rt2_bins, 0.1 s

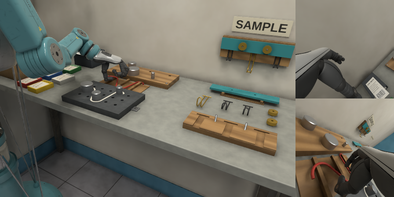R 449 -254 28, 13 -19 -97, 60 -77 23, 17, tips 17 22 106, 18 66 107, 6 44 74. L 536 45 414, 0 0 -100, -100 0 0, 96, tips 15 12 123, 21 -106 124, 4 -106 125. Base. Camera -193 -853 384, 73 51 -45, 58 -81 2

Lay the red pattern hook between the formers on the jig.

0 128 128 127 128 128 128 214 128 128 128 128 128 128 128 128 128 128 128 128 128 128 128 0 128 128 128 128 128 128 128 128 128 128 128 128
